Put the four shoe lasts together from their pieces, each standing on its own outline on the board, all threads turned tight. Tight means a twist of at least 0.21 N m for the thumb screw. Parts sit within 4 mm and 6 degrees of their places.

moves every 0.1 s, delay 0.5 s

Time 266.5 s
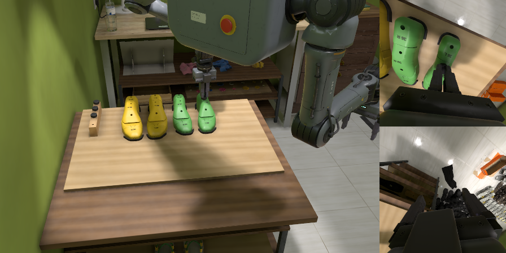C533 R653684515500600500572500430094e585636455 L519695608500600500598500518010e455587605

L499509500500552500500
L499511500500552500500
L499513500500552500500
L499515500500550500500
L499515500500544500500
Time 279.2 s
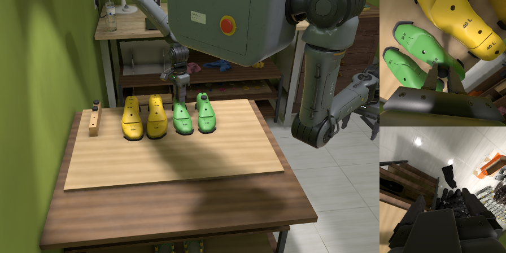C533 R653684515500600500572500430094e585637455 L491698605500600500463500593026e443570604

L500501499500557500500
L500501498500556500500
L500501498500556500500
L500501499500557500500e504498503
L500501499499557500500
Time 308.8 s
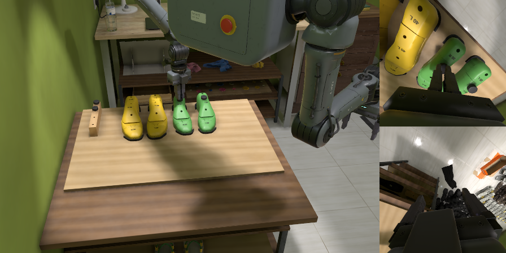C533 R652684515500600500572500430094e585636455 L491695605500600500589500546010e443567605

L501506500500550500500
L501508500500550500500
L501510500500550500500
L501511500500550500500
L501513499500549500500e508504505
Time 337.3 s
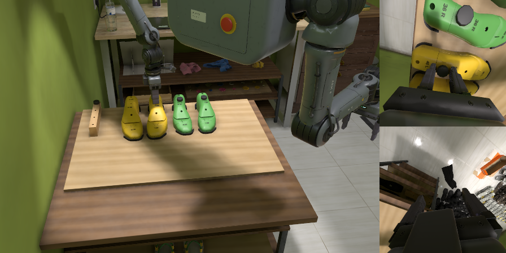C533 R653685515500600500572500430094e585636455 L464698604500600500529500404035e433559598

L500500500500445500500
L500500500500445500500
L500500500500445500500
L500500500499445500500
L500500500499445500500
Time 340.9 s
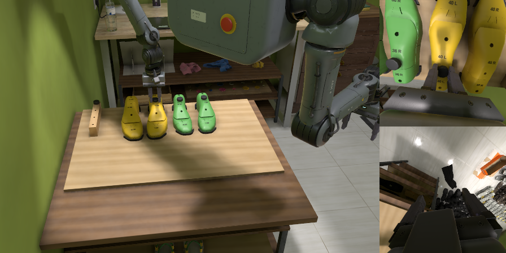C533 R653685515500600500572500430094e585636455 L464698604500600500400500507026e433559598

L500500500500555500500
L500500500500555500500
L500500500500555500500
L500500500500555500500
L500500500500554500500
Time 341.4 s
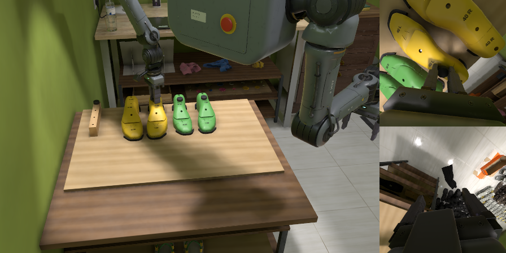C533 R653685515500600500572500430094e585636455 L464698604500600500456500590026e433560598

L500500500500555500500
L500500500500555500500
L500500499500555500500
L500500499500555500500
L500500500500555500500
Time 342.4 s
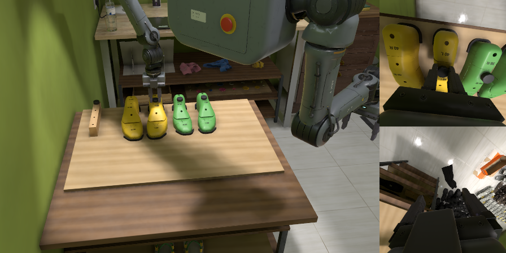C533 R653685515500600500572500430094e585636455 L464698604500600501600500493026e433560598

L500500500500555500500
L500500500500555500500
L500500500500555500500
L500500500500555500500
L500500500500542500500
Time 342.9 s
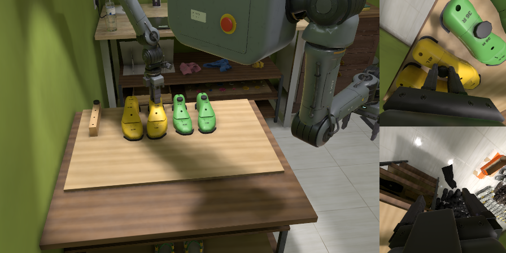C533 R653685515500600500572500430094e585636455 L464699604500600501544500410026e433560598

L500500500500520500500
hold
hold
L500500500500500500510
L500500500500500500509
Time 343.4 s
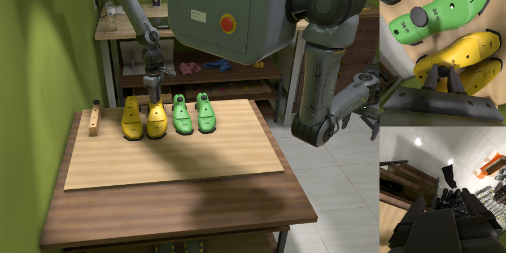C533 R653685515500600500572500430094e585636455 L464699604500600500442500419026e433560598

hold
hold
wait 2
L500500500500496500500
L500500500500477500500
L500500500500456500500
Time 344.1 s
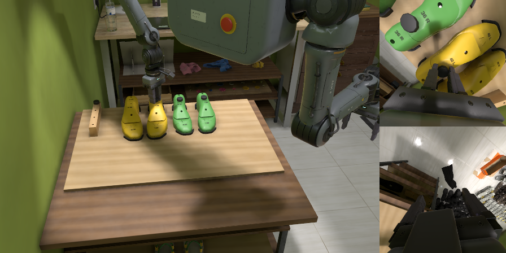C533 R653685515500600500572500430094e585636455 L464699604500600500438500422033e433560598

L500499500500447500500
L500499500500446500500
L500500501500445500500
L500500500500445500500
L499500500500445500500
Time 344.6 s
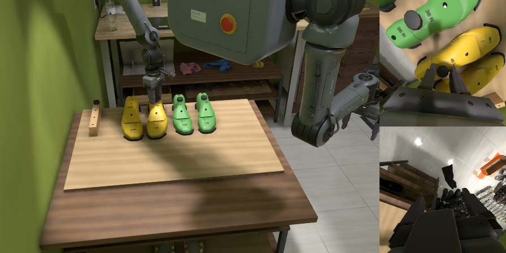C533 R653685515500600500572500430094e585636455 L464699604500600500451500413035e433560598

L499500500500445500500
L500500500500445500500
L500500500500445500500
L500500500499445500500
L500500500499445500500
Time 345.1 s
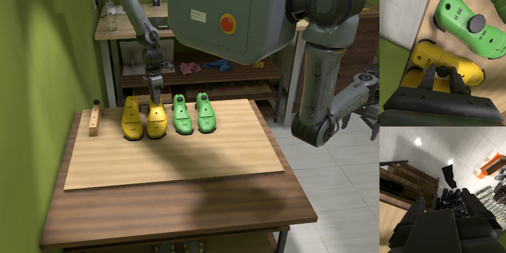C533 R653685515500600500572500430094e585636455 L464698604500600500549500413035e433560598

L500500500500445500500
L500500500500445500500
L500500500500446501500
L500500500500445501500
L500500499500445500500
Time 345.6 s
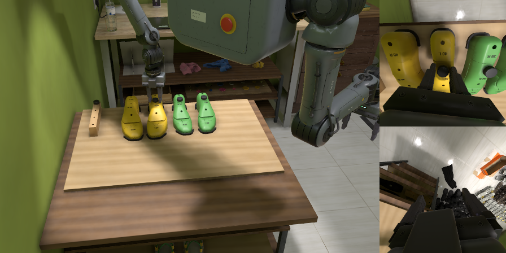C533 R653685515500600500572500430094e585636455 L464698604500600500600500499035e433560598

L500500500500445500500
L500500500500445500500
L500500500500445500500
L500500500500445500500
L500500501500445500500
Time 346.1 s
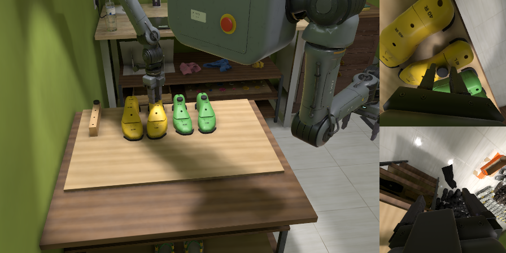C533 R653685515500600500572500430094e585636455 L464698604500600500541500591035e433560598

L501500501500446500500
L500500500500446500500
L500500499500445500500
L500500500500445500500
L500500500500445500500
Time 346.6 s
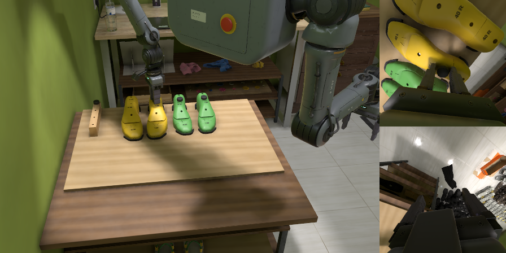C533 R653685515500600500572500430094e585636455 L464698604500600500450500587035e433560598

L500500500500449500500
L500500500500468500500
hold
hold
L500500500500500500500
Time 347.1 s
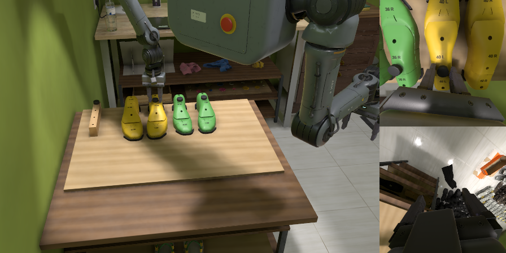C533 R653685515500600500572500430094e585636455 L464698604500600500400500501035e433560598

hold
L500500500500500500465
hold
hold
hold
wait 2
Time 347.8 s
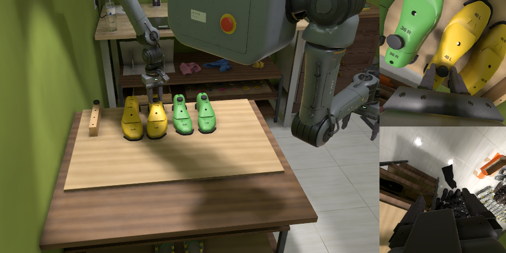C533 R653685515500600500572500430094e585636455 L464698604500600500412500453035e433560598

L500500500500504500500
L500500500500523500500
L500500500500544500500
L500500500500553500500
L500500500500555500500
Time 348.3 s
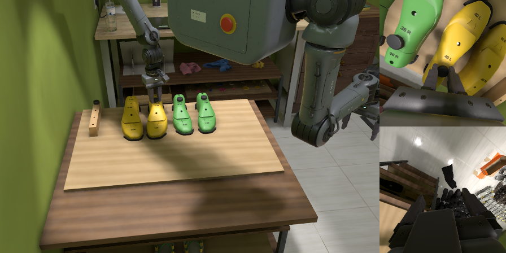C533 R653685515500600500572500430094e585636455 L464698604500600500412500453026e433560598

L500500500500555500500
L500500500500555500500
L500500500500555500500
L500500500500555500500
L500500500500555500500
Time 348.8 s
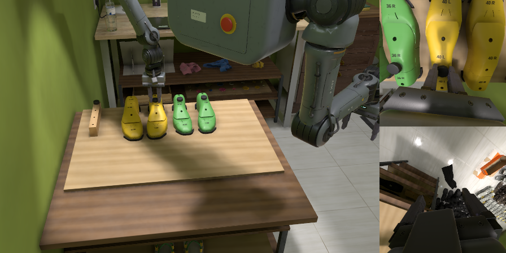C533 R653685515500600500572500430094e585636455 L464699604500600500401500517026e433560598

L500500500500555500500
L500500500500555500500
L500500500500555500500
L500500500500554500500
L500500500500555500500
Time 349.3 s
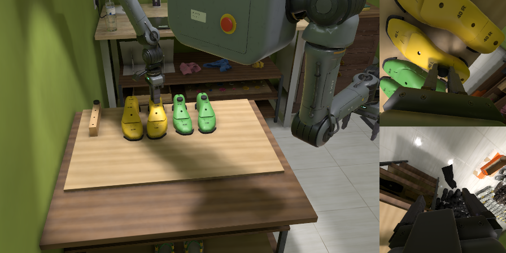C533 R653685515500600500572500430094e585636455 L464699604500600500466500594026e433560598

L500500500500555500500
L500500500500555500500
L500500500500555500500
L500500500500555500500
L500500500500555500500
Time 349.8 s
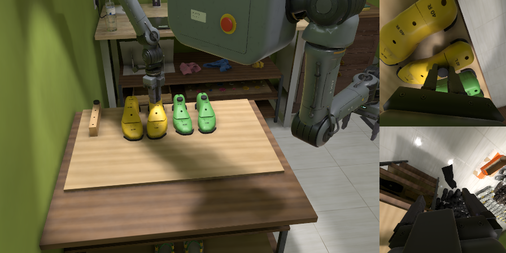C533 R653685515500600500572500430094e585636455 L464699604500600500572500569026e433560598

L500500500500555500500
L500500500500555500500
L500500500500555500500
L500500500500555500500
L500500500500555500500
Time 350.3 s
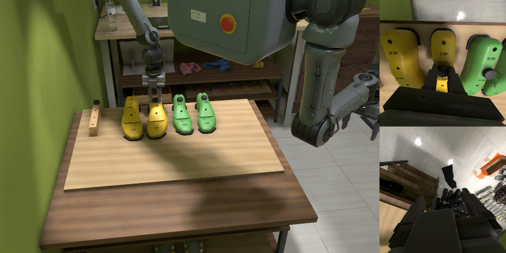C533 R653685515500600500572500430094e585636455 L464699604500600500596500472026e433560598

L500500500500555500500
L500500500500555500500
L500500500500555500500
L500500500500551500500
L500500500500531500500
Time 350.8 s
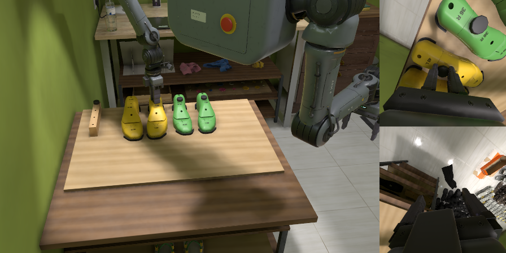C533 R653685515500600500572500430094e585636455 L464699604500600500534500406026e433560598

L500500500500511500500
hold
hold
L500500500500500500510
L500500500500500500509
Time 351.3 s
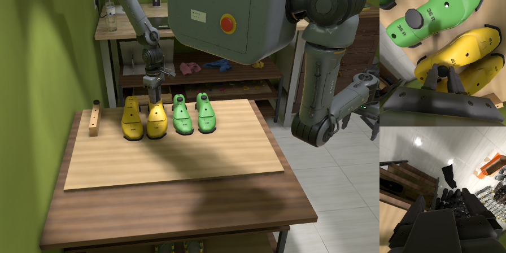C533 R653685515500600500572500430094e585636455 L464699604500600500441500419026e433560598

hold
hold
L500499500500496500500
L500496500500477500500
L500492500500457500500
L500490500500448500500
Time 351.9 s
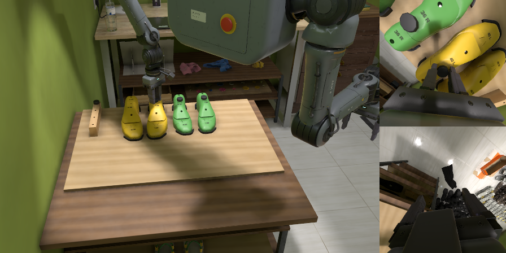C533 R653685515500600500572500430094e585636455 L464699604500600500438500422036e433560598

L500491500500450500500
L500495500500468500500
hold
hold
hold
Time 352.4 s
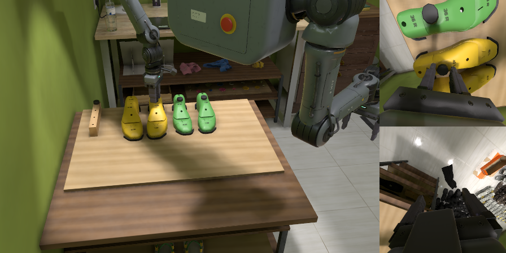C533 R653685515500600500572500430094e585636455 L464696604500600500478500403035e433558598

L500500500500477500475
L500500500500454500500
L500500500500447500500
L500500500500446500500
L500500500500446500500
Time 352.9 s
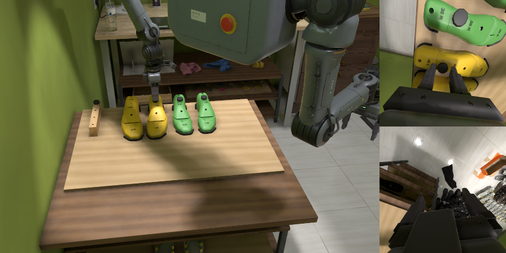C533 R653685515500600500572500430094e585636455 L464694604500600500516500401035e433556598

L500500500500446500500
L500500500500446500500
L500500500500446500500
L500500500500446500500
L500500500500449501500
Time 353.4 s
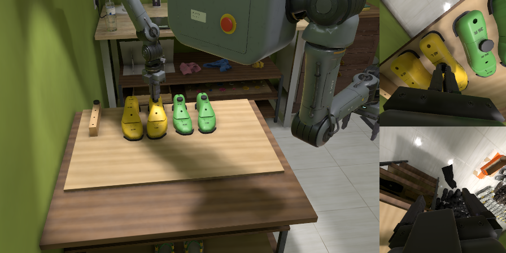C533 R653685515500600500572500430094e585636455 L464694604500600500585500447010e433556598

L500500500500468501500
hold
hold
hold
L500503500
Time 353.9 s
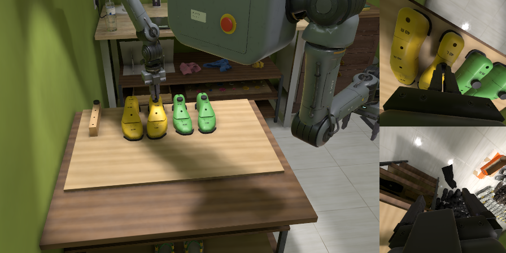C533 R653685515500600500572500430094e585636455 L464694604500600500589500545010e433556598

L500506500500504499500
L500505500500523499500
L499504500500543500500
L499505500500552501500
L500505500500554500500
L500506500500554500500
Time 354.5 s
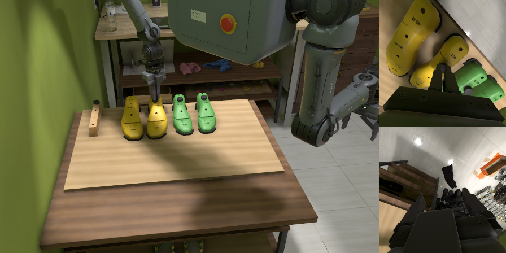C533 R653685515500600500572500430094e585636455 L464695604500600500580500560010e433557598

L500507500501554500500
L500508500500555500500
L500510500500555500500
L500511500500554500500
L500512500501553500500
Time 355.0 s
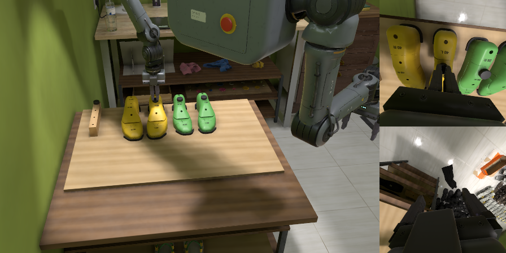C533 R652685515500600500572500430094e585636455 L464695604500600500600500491010e433557598

L500513500501546500500
L500513500500539500500
L500513500500536500500
L500513500500536500500
L501513498500536500500
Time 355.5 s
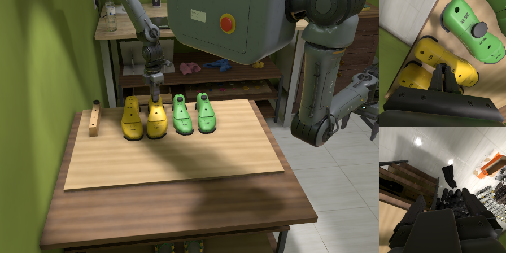C533 R652685515500600500572500430094e585636455 L464696604500600500535500406010e433557598

L501513497500533499500
L500513496500521500500
hold
hold
L500506497500501500534
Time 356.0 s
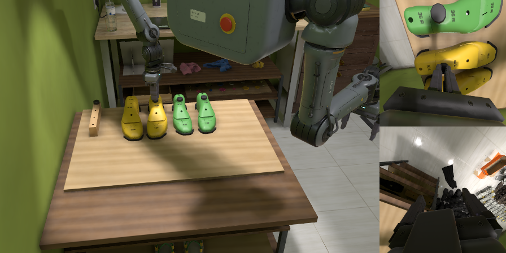C533 R652685515500600500572500430094e585636455 L464695605500600500465500406009e433557598

L499498497
L495489498500496500500
L488483501500488500500
L477489503500475500500
L468499504500463500500
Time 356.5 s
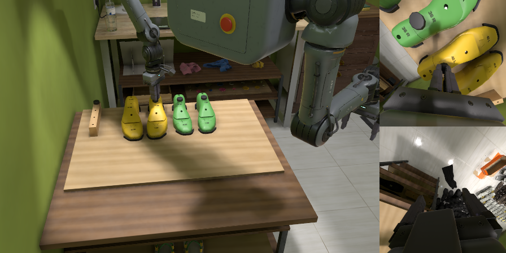C533 R652685515500600500572500430094e585636455 L464696605500600500444500417010e433557598

L461504505500455500500
L457505506500450500500
L455505506500447500500
L455505506501447500500
L455505506501447500500
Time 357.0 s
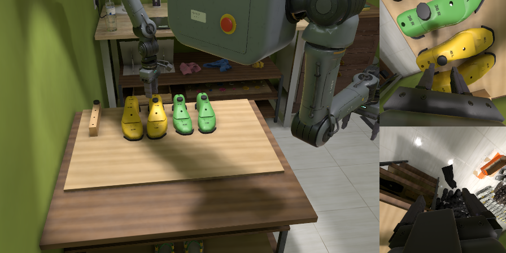C533 R653684515500600500572500430094e585636455 L459691605500600500461500408044e433550599

L455505505500447500500
L455505505500447500500
L454505506500447500500
L455506506500447500500
L456505505500448500500
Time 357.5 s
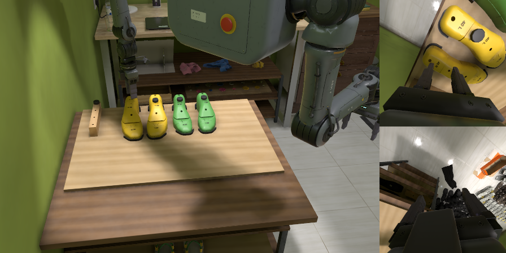C533 R653684515500600500572500430094e585636455 L433693609500600500561500420044e433549598

L461505504500453501500
L468504504500462501500
L480505503500475500500
L489506501500487500500
L496505500500495500500
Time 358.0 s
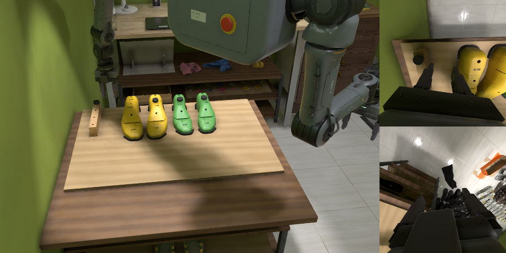C533 R653684515500600500572500430094e585636455 L408696612500600500600500509044e431556596

hold
hold
hold
hold
hold
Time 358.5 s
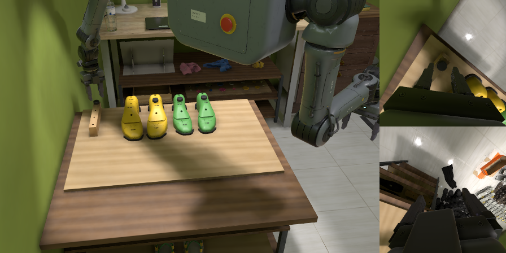C533 R653684515500600500572500430094e585636455 L395699614500600500583500556044e430563594

L500507500501499501500
L500513500
L501515499
L501513500
hold
L500502500
hold
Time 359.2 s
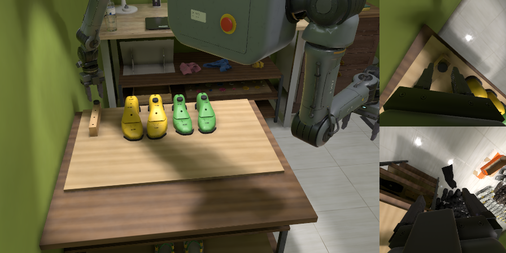C533 R653685515500600500572500430094e585636455 L395701614499600501582500558044e430566593

hold
L500500500500500500460
L500500500500500500460
L500500500500500500460
hold
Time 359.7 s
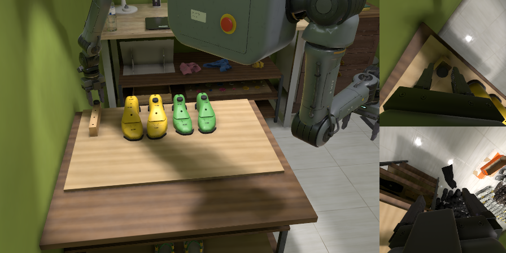C533 R653684515500600500572500430094e585636455 L395705614499600501582500558044e430569592

L500500500500500500461
hold
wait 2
L500488500
L500475500
L500462501
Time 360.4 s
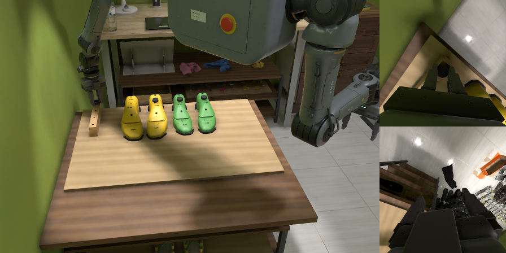C533 R653685515500600500572500430094e585636455 L395705614499600501582500558026e430569592

L501457500499497499500
L507463498499486499500
L514476496500473500500
L520489494500461500500
L524496493500453500500
L526499492500449500500e498489497
